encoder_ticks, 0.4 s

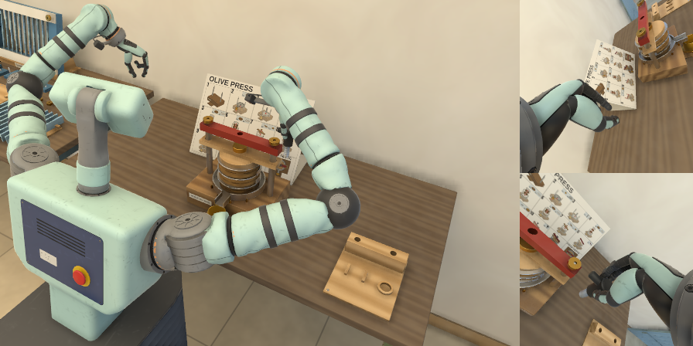R joints 98 82 -38 111 128 -125 97, 507 -261 1126, -1 0 -100, 100 -3 -1, 19, tips 13 23 104, 20 53 105, 5 55 105. L joints 100 79 -49 77 144 -105 12, 579 302 1119, -1 0 -100, -65 76 1, 6, tips 13 -26 104, 13 -53 105, 6 -36 62. Torso joints 152. Base. Camera -354 -600 1720, 71 34 -62, 47 -88 5
3161,2978,1618,3310,3510,630,3147,19,13,23,104,20,53,105,5,55,105,3185,2943,1494,2924,3684,857,2190,6,13,-26,104,13,-53,105,6,-36,62,152,0,0,2048

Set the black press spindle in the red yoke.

3319,2793,1508,3225,3523,549,3290,4,14,38,100,19,46,103,5,47,102,3182,2944,1495,2926,3683,860,2188,7,13,-26,104,13,-53,105,6,-36,62,153,0,0,2048
